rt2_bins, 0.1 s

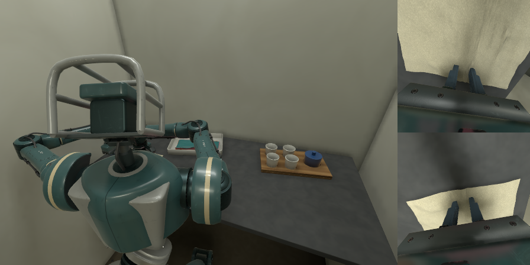R 381 158 13, 0 0 -100, -97 23 0, 25. L 429 342 13, 0 0 -100, -97 24 0, 25. Base. Camera -341 -263 635, 86 15 -49, 14 -99 -6

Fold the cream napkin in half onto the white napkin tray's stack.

0 128 128 128 128 128 128 200 128 128 128 128 128 128 199 128 128 128
